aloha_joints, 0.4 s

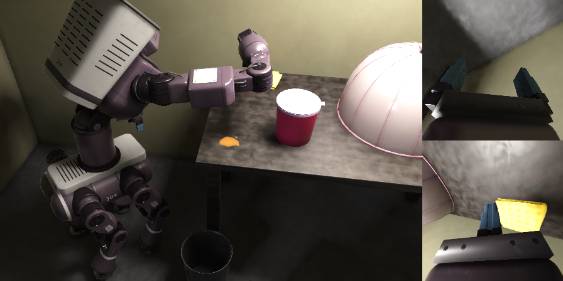R joints 134 67 -80 101 70 -102 25, 818 -209 889, 28 -40 -87, -52 70 -49, 0. L joints 15 57 -26 118 25 -63 49, 372 334 424, 0 0 -100, -1 100 0, 94. Torso joints 24. Camera -359 -1418 1885, 45 61 -65, 81 -59 0
[0.269, 0.990, -0.450, 2.058, 0.433, -1.107, 0.849, 1.00, 2.346, 1.178, -1.399, 1.759, 1.219, -1.777, 0.435, 0.00, 0.024]

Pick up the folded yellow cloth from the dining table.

[0.270, 0.989, -0.451, 2.056, 0.434, -1.107, 0.848, 1.00, 2.308, 1.013, -1.428, 1.362, 1.141, -1.629, 0.226, 0.00, 0.025]
